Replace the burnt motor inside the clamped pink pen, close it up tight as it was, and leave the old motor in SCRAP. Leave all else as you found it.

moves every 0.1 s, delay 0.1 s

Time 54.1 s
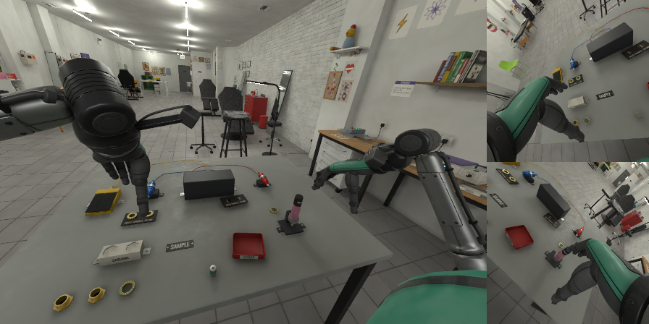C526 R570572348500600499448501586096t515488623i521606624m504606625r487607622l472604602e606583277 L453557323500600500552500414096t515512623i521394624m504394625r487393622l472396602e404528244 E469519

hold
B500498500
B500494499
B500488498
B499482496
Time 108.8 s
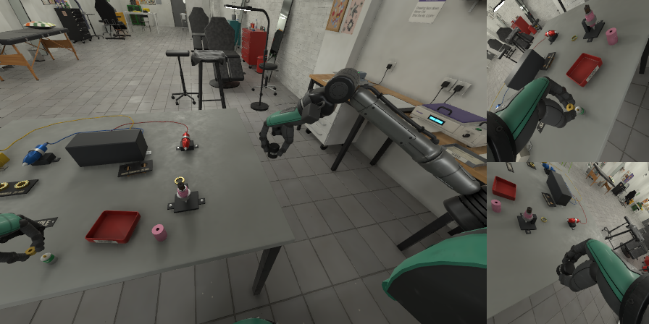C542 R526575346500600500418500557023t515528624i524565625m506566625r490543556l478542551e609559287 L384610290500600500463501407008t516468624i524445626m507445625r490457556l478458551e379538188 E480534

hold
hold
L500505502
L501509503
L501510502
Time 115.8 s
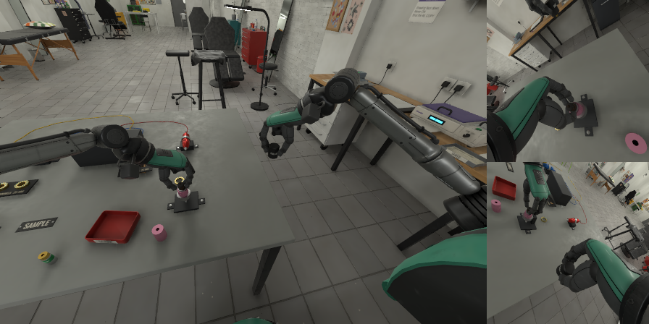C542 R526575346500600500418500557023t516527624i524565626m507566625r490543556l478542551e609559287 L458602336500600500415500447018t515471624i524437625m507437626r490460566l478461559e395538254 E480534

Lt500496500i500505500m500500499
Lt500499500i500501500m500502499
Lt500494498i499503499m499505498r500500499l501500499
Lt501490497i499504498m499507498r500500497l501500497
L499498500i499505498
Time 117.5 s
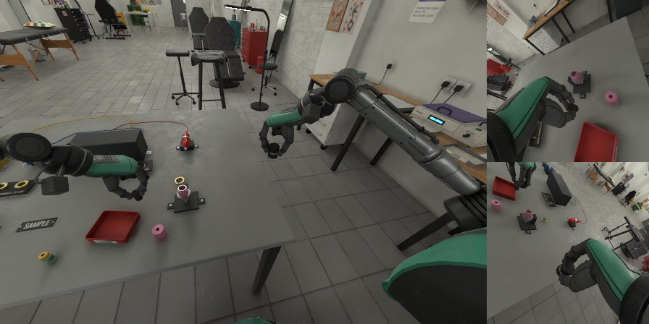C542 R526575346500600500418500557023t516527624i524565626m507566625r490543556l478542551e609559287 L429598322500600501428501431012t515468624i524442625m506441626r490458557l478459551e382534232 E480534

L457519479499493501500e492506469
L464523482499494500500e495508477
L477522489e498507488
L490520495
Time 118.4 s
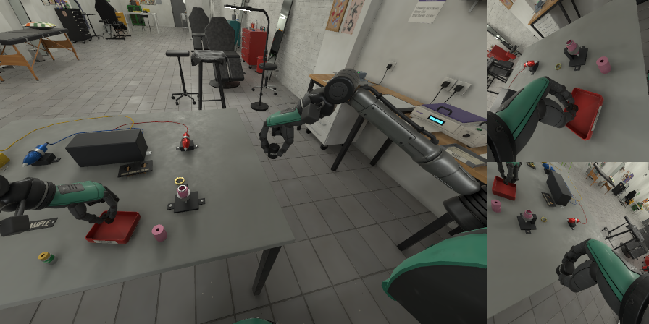C542 R526576346500600500418500557023t516527624i524565626m507566625r490543556l478542551e609559286 L411611313500600500436500424011t515468624i524442625m506441626r490458556l478458550e378539218 E480534

L500513500
L500518500
L500518500
Rt502513497i499494498m499492497 L500514500501500500500
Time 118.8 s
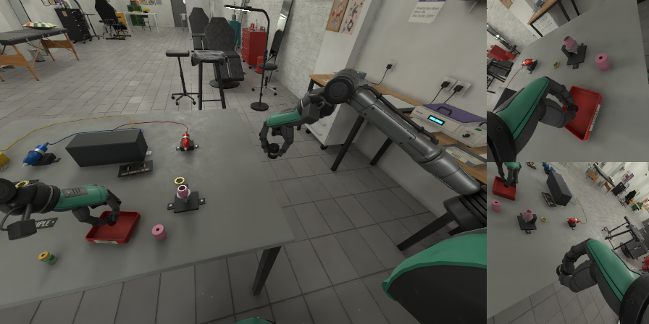C542 R526576346500600500418500557023t516527624i524565626m507566625r490543556l478542551e609559287 L411616313500600499435500424011t515468624i524442625m506441626r490458556l478458550e378540219 E480534

L500509499t500492498i499503499m500504498
L501504500500498500500t500497500i500501500m500502500
L501501500500496500500t500501500i500499500m500499500
Lt500501500i500499500m500499500
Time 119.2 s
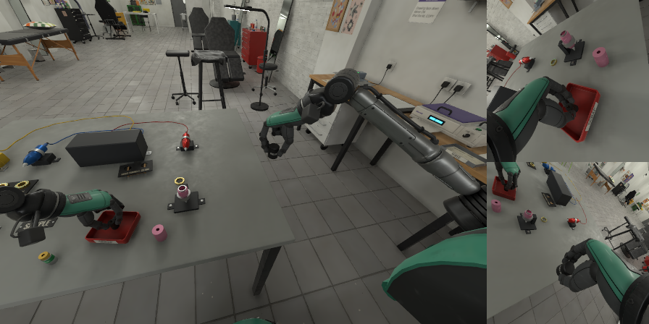C542 R526576346500600500418500557023t516527624i524565626m506565625r490543556l478542551e609559287 L411620314500600500436500423012t515468624i524441625m506441626r490458556l478458550e379542220 E480534

Lt500502500i500498500m500498500
Lt500502500i500498500m500497500
Lt500505500i500494500m500493500r500501501l500501501
Lt500504500m500494499r500503503l501503503
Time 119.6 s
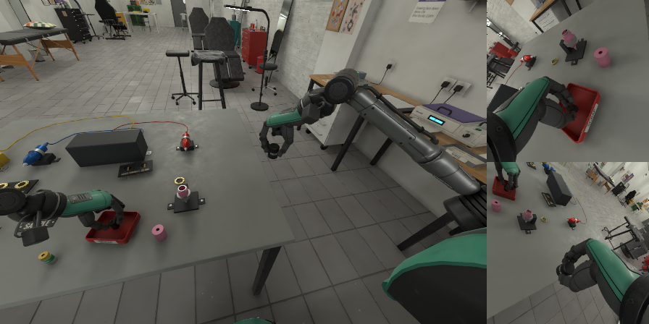C542 R526576346500600500418500557023t517527624i524565626m506565625r490543556l478542551e609559287 L412620314500600500438500421017t515470625i524439625m506439626r490458556l478458550e379542220 E480534

Lt500502500r500501506l500501504
Lr500501505l500501503
Li499499500l501500505
Rt500514496m500493497 Lr500500502l501501504
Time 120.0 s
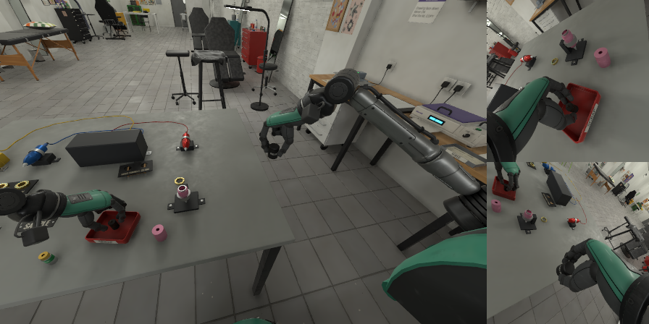C542 R526576346500600500418500557023t517527624i524565626m506565625r490543556l478542551e609559287 L412620314500600500438500421026t515474625i524434625m506433625r490460561l478460554e379542220 E480534

L500496500t500504500i500495500m500496500r500500502l501500504
L500489500r500500502l500500502
L498480499500499500500r500500502
L496472496500498500500i500499500r500500502
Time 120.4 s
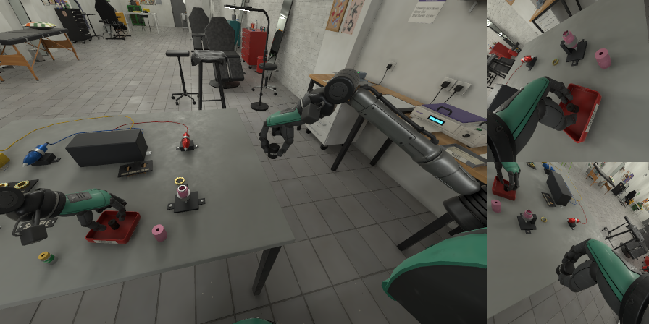C542 R526576346500600500418500557023t516527624i524565626m506565625r490543556l478542551e609559287 L412619314500600500438500421032t515476625i524430625m506430625r490460564l479461559e378541219 E480534

L490471491500496500500e497488483
L481476483500493500500
L472483475500491500500
L464491469500489500500
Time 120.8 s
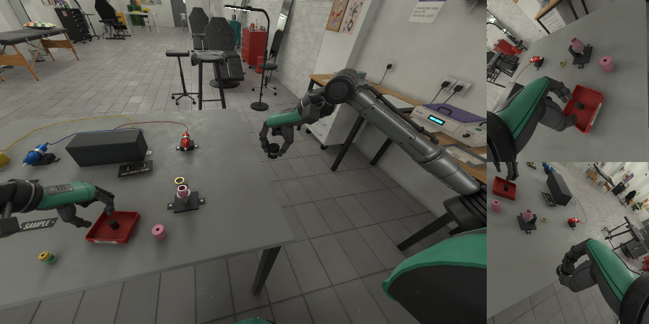C542 R526576346500600500418500557023t516527624i524565626m506565625r490543556l478542551e609559286 L409609311500600500442500419034t515478625i524429625m506429625r490460566l479461559e377537212 E480534

L461497467500488500500
L461502466499488500500
L465506470499490500500
L472511476499493500500
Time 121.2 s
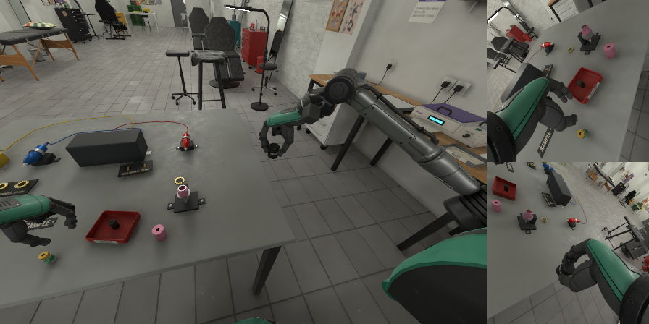C542 R526576346500600500418500557023t516527624i524565626m506565625r490543556l478542551e609559287 L392606297500600501457501410034t515478625i524429625m506429625r490460566l479461559e378538195 E480534

Rt499513497 L482514484
L491515492500499500500
L497513498
hold
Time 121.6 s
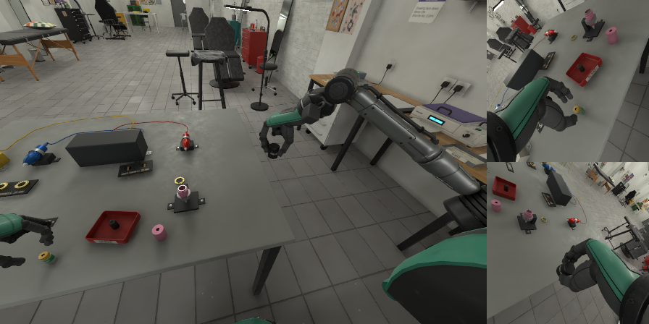C542 R526576346500600500418500557023t515527624i524564625m506565625r490543556l478542551e609559287 L384611290500600500463500407034t515478625i524429625m506429625r490460566l479461559e379538188 E480534

hold
hold
L501505500t500497500i500502500m500502500
L502510500t500494500i500505500m500505500
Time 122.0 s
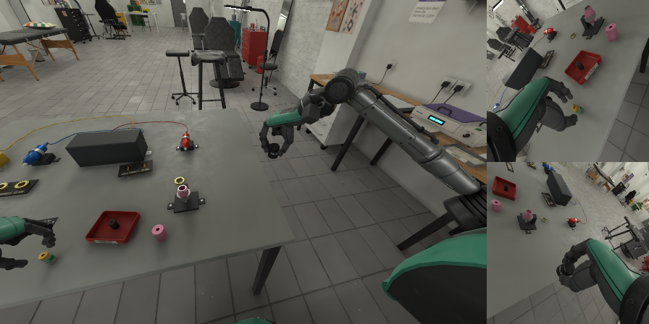C542 R526576346500600500418500557023t515527624i524564625m506565625r490543556l478542551e609559287 L384613290500600500463500407034t515477625i524429625m506429625r490460566l479461559e379538189 E480534

Rt501514496 L502515500i500505500
L501515500t500498500i500501500m500501500
L500513499t501493498i499503499m500503499r500500499l500500499
L500510500t500498500i500501500m500501500r500499500l501500500
